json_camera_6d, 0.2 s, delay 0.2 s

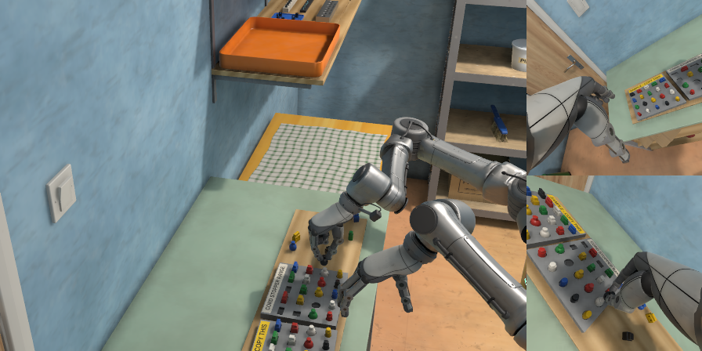R 158 207 1792, -1 86 51, -99 6 -12, 0, tips 17 40 134, 18 61 135, 7 47 69, -11 46 61. L 219 248 1339, 0 87 50, 100 1 -2, 104, tips 9 10 133, 25 -112 135, 6 -113 135, -11 -113 131. Base. Camera 1164, 1 -86 -50
{"right": {"position": [0.158, 0.207, 1.792], "rotation": [0.133, 0.504, -0.853, -0.991, 0.063, -0.118], "gripper": 0.000, "thumb": [0.017, 0.040, 0.134], "index": [0.018, 0.061, 0.135], "middle": [0.007, 0.047, 0.069], "ring": [-0.011, 0.046, 0.061]}, "left": {"position": [0.219, 0.248, 1.339], "rotation": [0.021, -0.500, 0.866, 1.000, 0.014, -0.016], "gripper": 0.104, "thumb": [0.009, 0.010, 0.133], "index": [0.025, -0.112, 0.135], "middle": [0.006, -0.113, 0.135], "ring": [-0.011, -0.113, 0.131]}, "base": [0.000, 0.000, 0.000]}

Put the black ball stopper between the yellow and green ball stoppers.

{"right": {"position": [0.136, 0.264, 1.704], "rotation": [0.179, 0.495, -0.850, -0.984, 0.086, -0.157], "gripper": 0.000, "thumb": [0.018, 0.050, 0.131], "index": [0.019, 0.052, 0.132], "middle": [0.007, 0.048, 0.067], "ring": [-0.011, 0.047, 0.061]}, "left": {"position": [0.219, 0.248, 1.339], "rotation": [0.021, -0.502, 0.865, 1.000, 0.014, -0.017], "gripper": 0.104, "thumb": [0.009, 0.010, 0.133], "index": [0.025, -0.112, 0.135], "middle": [0.006, -0.113, 0.135], "ring": [-0.011, -0.113, 0.131]}, "base": [0.000, 0.000, 0.000]}
